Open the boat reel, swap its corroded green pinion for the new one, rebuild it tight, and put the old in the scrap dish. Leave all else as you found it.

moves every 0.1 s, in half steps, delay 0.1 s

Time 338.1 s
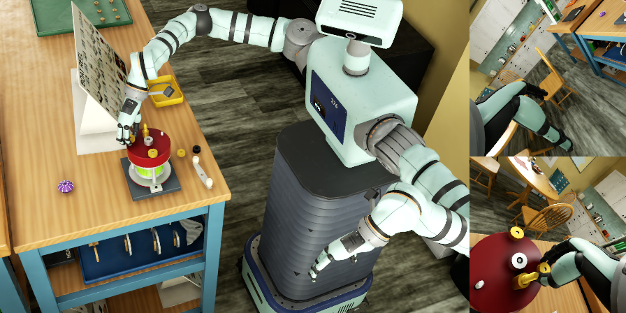C547 R450758505500600501444501417018t513524605i520554605m506555605e493715592 L571734396500600500592500540081t513510603i518411604m503410605e659724408

R501496502500598500500t502520492i499493497m499491496
R498494501498580501500t507528487i498489496m499484493
R499494503498554501500t510531485i498487495m499481492
Rt513533483i497486495m499480491
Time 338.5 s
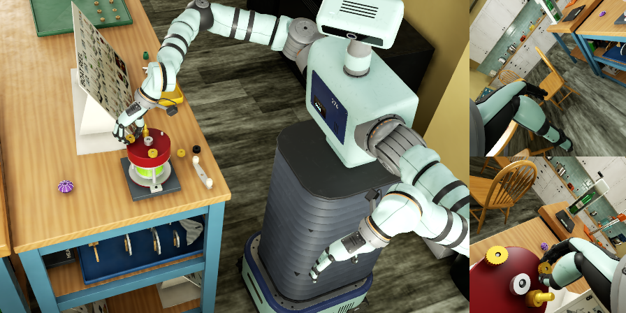C547 R451758504500600500406500467014t506527603i520551604m505557605e493709585 L572734395500600500592500540081t513510603i518411604m503410605e658724408

R498494505500506500500t513531485
Rt514528487i497490496m499483493
Rt514523491i498493497m501487495
R502498504500500500500t514520493i498494498m501489496
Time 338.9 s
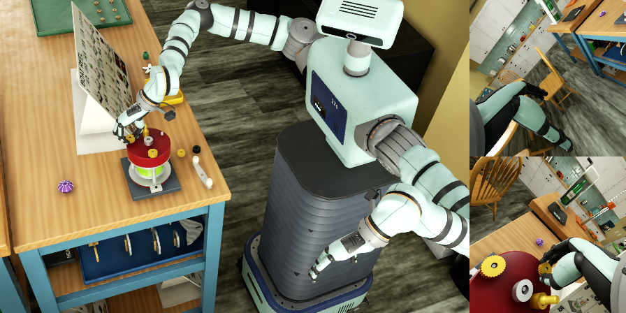C547 R451758504500600500404500472014t506527603i521550604m504556605e493709584 L571734395500600500592500540081t513510603i518411604m503410605e659724408

Rt514520493
hold
Rt514520492i497492497
Rt509513497i498495499m500493498
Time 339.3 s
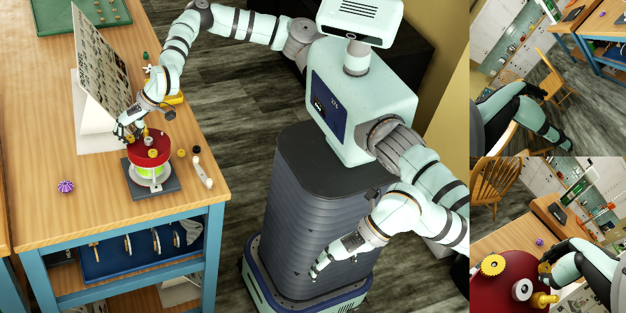C547 R451758505500600500404500471015t508526603i521551604m505556605e493709584 L571734396500600500592500540081t513510603i518411604m503410605e658724408

R500496504499504498500t501502500i500499500m500499500
R498496505500506500500t500499500i500501500m500501500
R498496505500504500500t500499500i500501500m500501500
R498486505t501498500i500503500m500502500
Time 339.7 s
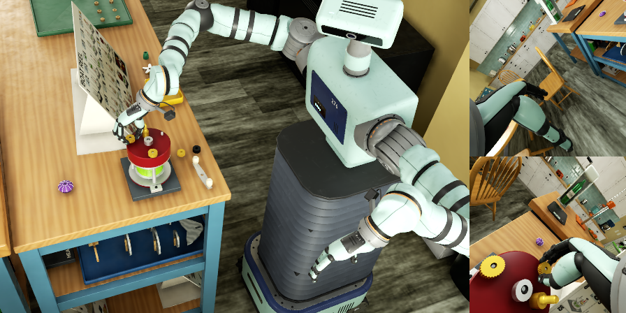C547 R451758504500600500404500473018t507524604i521552605m505558606e493709584 L572734395500600500592500540081t513510603i518411604m503410605e658724408

R500458504500500500500t501498500i500503500m500502500
R506432508500496500500t501496500i500504500m500504500
R522416516500488500500t503494500i499506500m500504500
R543424532500480500500t504495500i499506500m500502499
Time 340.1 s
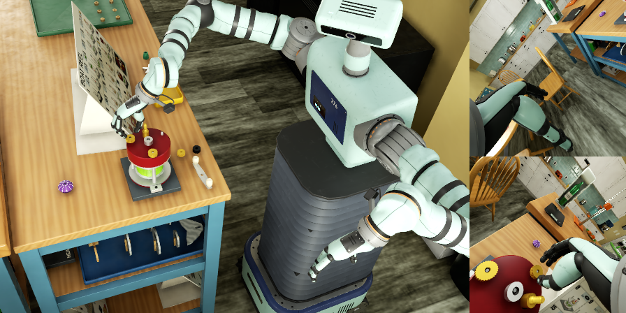C547 R451748506500600500404500471025t508521604i522556605m505561606e494702586 L571734396500600500592500540081t513510603i518411604m503410605e658724408

R570458552500466500500
R589488567500456500500m500499500
R594502573499452498500t501499500
R591518568501448497500
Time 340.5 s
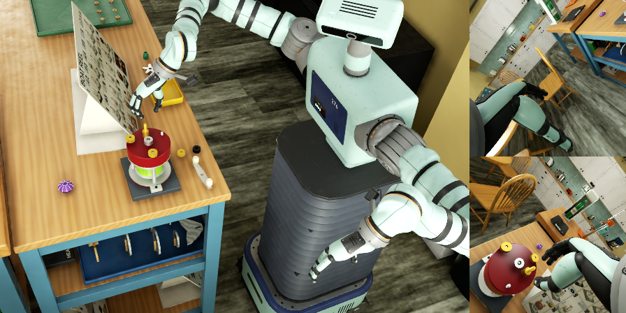C547 R467740517499600500416499446032t511517604i521561605m505562605e500701607 L572734396500600500592500540081t513510603i518411604m503410605e658724408

R580548558501440497500t501500501
R561576543501438497500
R535596525501444497500
R514604511501450497500
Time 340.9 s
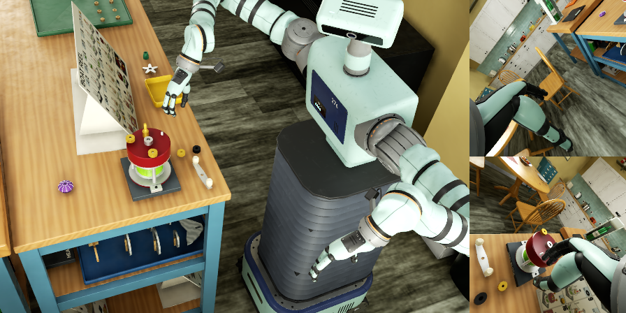C547 R483753527499600500447500415032t512517605i521561605m505561605e505709621 L572734396500600500592500540081t513510603i518411604m503410605e658724408

R505598504499458498500e495548503
R504584503500464500500
R504570503500470500500
R502556504500476500500
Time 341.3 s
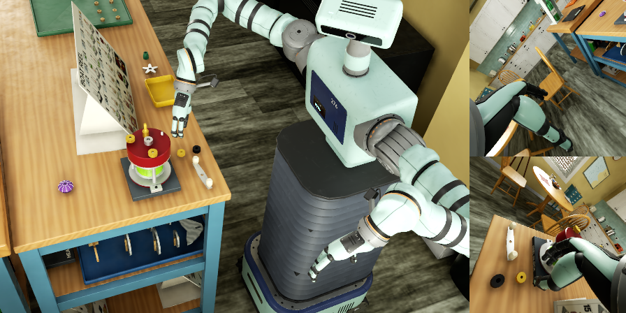C547 R484774528500600500475500403032t512517605i521561605m505561605e504719621 L571734396500600500592500540081t513510603i518411604m503410605e658724408

R501542502500482500500
R501526502500488500500
R501512502
hold
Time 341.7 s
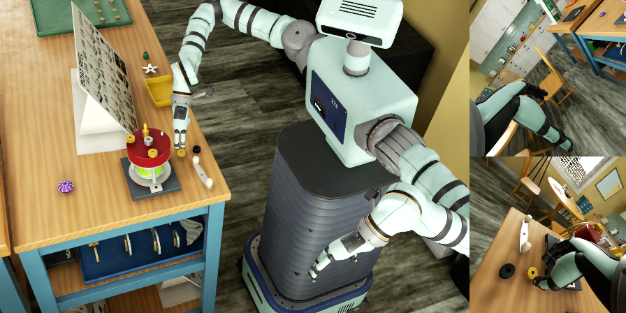C547 R484783528500600500487500401032t512517605i521561605m505561605e503723620 L571734396500600500592500540081t513510603i518411604m503410605e658724408

hold
hold
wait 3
R502498499
R501498497
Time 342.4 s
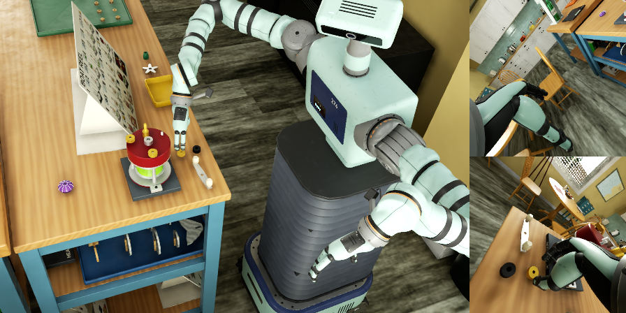C547 R484783528500600500487500401032t512517605i521561605m505561605e503723620 L571734396500600500592500540081t513510603i518411604m503410605e658724408

hold
hold
R502516499
R502536499
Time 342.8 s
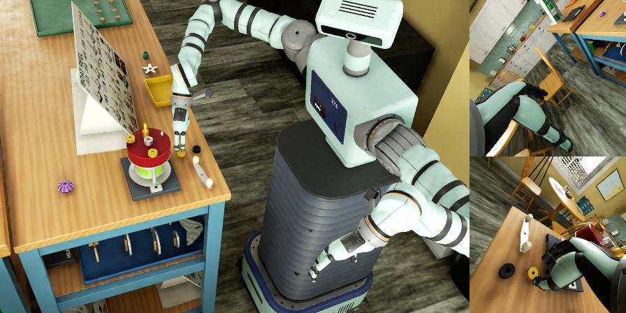C547 R483783528500600500487500401032t512517605i521561605m505561605e503723620 L571734396500600500592500540081t513510603i518411604m503410605e658724408

R502540499
R501532502t500504500i499498501m500497500
R501520502t500506500i499493501m500495500
R503510501t500506500i500490500m500495500
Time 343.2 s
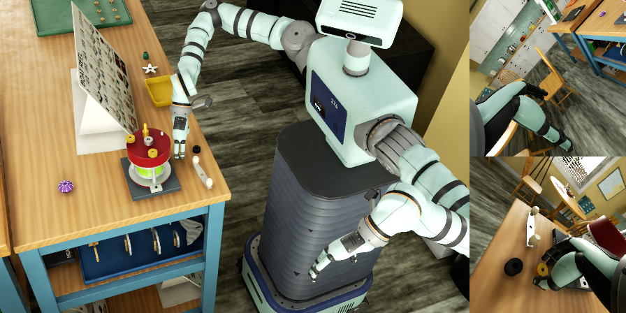C547 R483792527500600500487501401029t513519605i520561605m505560605e503728619 L571734396500600500592500540081t513510603i518411604m503410605e658724408

Rt500506500i500493500m500495500
Rt500505500i500495500m500495500
Rt501503499i500497499m500498499
Rt501509497i499495498m500496498
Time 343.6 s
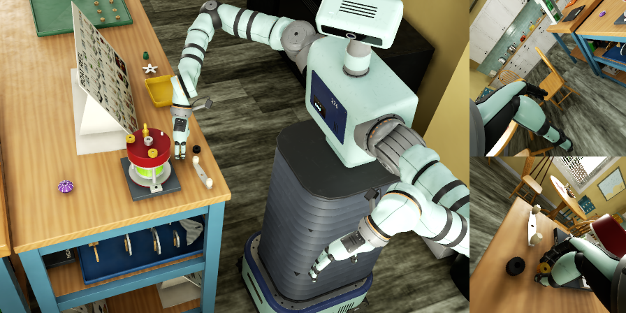C547 R484793527500600500487500401019t512523605i520553606m505555606e502729618 L571734396500600500592500540081t513510603i518411604m503410605e658724408

Rt502515495i499493497m500494497
Rt502518494i498492497m500493497
R501492502i498491497m500492497
R501466502
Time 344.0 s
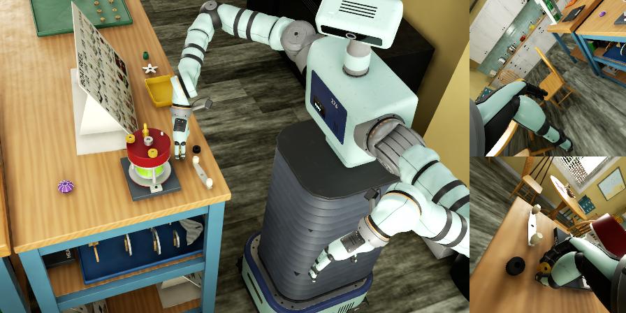C547 R484793527500600500487500401016t513525604i520552605m505555605e502729619 L571734396500600500592500540081t513510603i518411604m503410605e658724408

R501436502498496501500t502517494
R499408498500480500500i499490497
R496388497500462500500t502518494m499491497
R495380494500448500500
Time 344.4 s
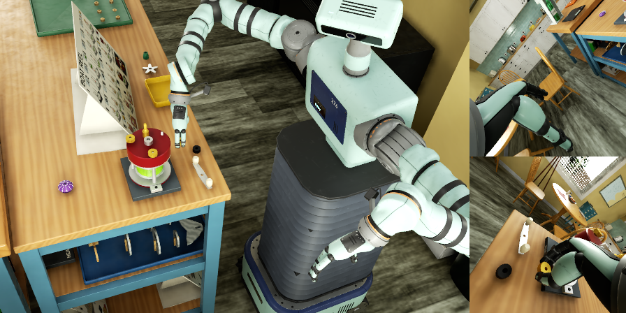C547 R483774527500600500502500400016t513525604i520552605m506555605e502720619 L571734396500600500592500540081t513510603i518411604m503410605e658724408

R493378490500438500500
R489380488499434498500
R481390481499432498500
R465424462500434500500
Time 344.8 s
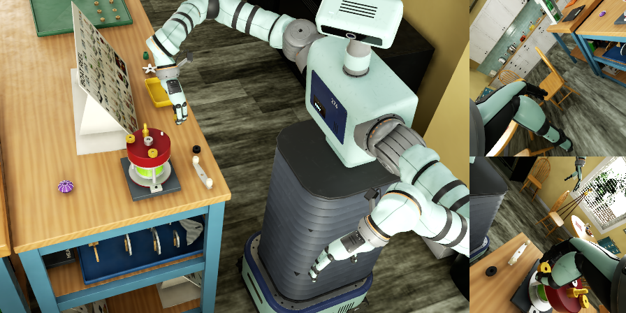C547 R480749524500600500549500413016t513525604i521552605m505555605e497714608 L571734396500600500592500540081t513510603i518411604m503410605e658724408

R453464448500442500500
R458504454500458500500
R472532467501476502500
R486538487501488502500
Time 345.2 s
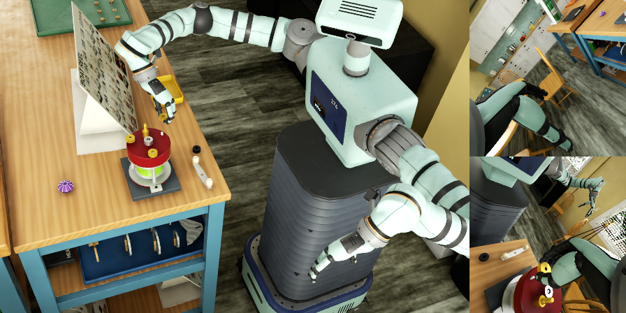C547 R471748514501600500574499433016t513525604i521552605m505555605e492716587 L571734395500600500592500540081t513510603i518411604m503410605e658724408

R497532499
R502518504e501504497
Re502498499
hold
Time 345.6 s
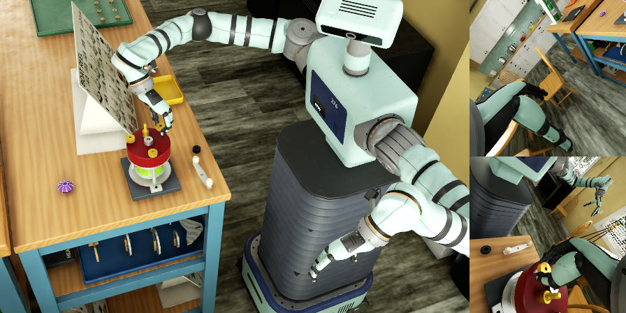C547 R470753514500600500576500435016t513525604i521552605m505555605e492717585 L571734396500600500592500540081t513510603i518411604m503410605e659724408

hold
R501498502
hold
hold
hold
